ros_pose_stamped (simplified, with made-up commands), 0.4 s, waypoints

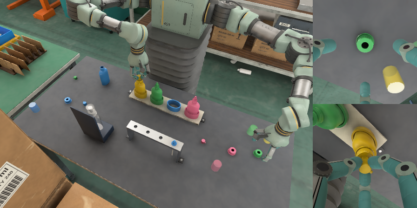R 384 -61 158, 0 0 -100, 20 -98 0, 10, tips 0 -13 145, 11 7 145, -12 7 145. L 449 593 64, 0 0 -100, -46 -89 0, 91, tips 0 53 147, 47 -27 146, -46 -26 146. Base. Camera 1011 325 861, -56 -26 -79, -43 90 1
right_pose: {position: {x: 0.3841, y: -0.0614, z: 0.1585}, orientation: {x: -0.995, y: -0.102, z: 0.000, w: 0.000}}
right_gripper: {position: 0.0103}
right_thumb: {thumb_x: 0.0000, thumb_y: -0.0126, thumb_z: 0.1446}
right_index: {index_x: 0.0114, index_y: 0.0067, index_z: 0.1449}
right_middle: {middle_x: -0.0117, middle_y: 0.0070, middle_z: 0.1448}
left_pose: {position: {x: 0.4487, y: 0.5927, z: 0.0637}, orientation: {x: -0.972, y: 0.237, z: 0.001, w: 0.001}}
left_gripper: {position: 0.0906}
left_thumb: {thumb_x: 0.0000, thumb_y: 0.0529, thumb_z: 0.1466}
left_index: {index_x: 0.0466, index_y: -0.0267, index_z: 0.1463}
left_middle: {middle_x: -0.0464, middle_y: -0.0264, middle_z: 0.1463}
base: {forward: 0.0000, left: 0.0000, turn_left: 0.000}

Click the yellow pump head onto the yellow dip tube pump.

right_pose: {position: {x: 0.3832, y: -0.0614, z: 0.1637}, orientation: {x: -0.995, y: -0.102, z: 0.000, w: 0.000}}
right_gripper: {position: 0.0268}
right_thumb: {thumb_x: 0.0000, thumb_y: 0.0137, thumb_z: 0.1265}
right_index: {index_x: -0.0218, index_y: -0.0131, index_z: 0.1155}
right_middle: {middle_x: 0.0213, middle_y: -0.0122, middle_z: 0.1154}
left_pose: {position: {x: 0.4479, y: 0.5928, z: 0.0642}, orientation: {x: -0.972, y: 0.236, z: 0.000, w: 0.001}}
left_gripper: {position: 0.0909}
left_thumb: {thumb_x: 0.0000, thumb_y: 0.0529, thumb_z: 0.1464}
left_index: {index_x: 0.0467, index_y: -0.0266, index_z: 0.1462}
left_middle: {middle_x: -0.0466, middle_y: -0.0267, middle_z: 0.1463}
base: {forward: 0.0000, left: 0.0002, turn_left: 0.000}
